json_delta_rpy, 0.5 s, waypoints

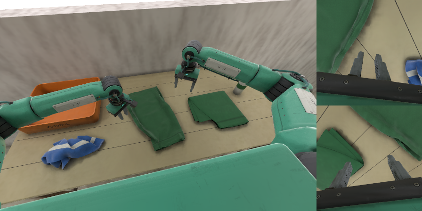R 583 -258 188, 0 0 -100, 55 84 0, 78. L 519 92 110, 0 0 -100, -70 72 0, 25. Base. Head -12 52. Camera 130 -16 658, 60 -13 -79, -21 -98 0

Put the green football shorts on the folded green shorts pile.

{"right": {"position": {"x": 6.5, "y": 32.5, "z": -25.5}, "rotation": {"roll": 0.4, "pitch": 0.2, "yaw": -16.7}, "grip": 0.68}, "left": {"position": {"x": 19.5, "y": -17.7, "z": 0.1}, "rotation": {"roll": 0.0, "pitch": 0.0, "yaw": 18.2}, "grip": 0.35}, "base": {"forward": 0.0, "left": 0.1, "turn_left": 0.0}}
